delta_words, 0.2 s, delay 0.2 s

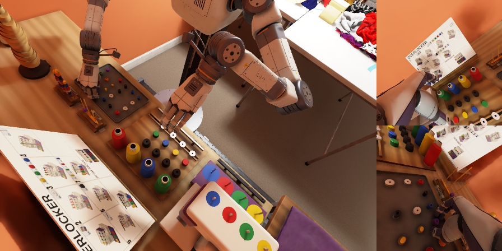R -260 769 573, 0 100 0, -4 0 -100, 25, tips 15 27 125, 24 67 125, 6 67 126, -10 40 66, -22 39 60. L 75 477 321, 0 100 0, 67 0 75, 96, tips 15 12 123, 21 -106 124, 4 -106 125, -13 -107 122, -28 -104 102. Base. Camera 1550, 19 85 50, 98 -22 0

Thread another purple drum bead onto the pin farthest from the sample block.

R down 3 close 9t500505500i500496500m500494500r500501499l500500500 L right 0 B500500500
